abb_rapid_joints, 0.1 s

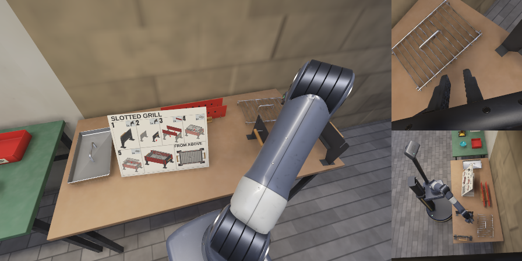R joints 56 52 63 14 35 -25, 464 -540 202, 40 -34 -85, -65 -76 0, 24. Torso joints 541. Base. Camera 13 123 785, 62 -24 -75, -36 -93 0
MoveAbsJ [55.8,52.1,63.2,14.2,34.8,-24.9], vmax, fine, tool0;
g_MoveTo 24.4;
Set_torso [541.4];
Set_base [0.0,0.0,0.0];

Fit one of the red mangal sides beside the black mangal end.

MoveAbsJ [55.8,52.1,63.2,14.3,34.8,-25.0], vmax, fine, tool0;
Set_base [52.9,15.4,-2.6];
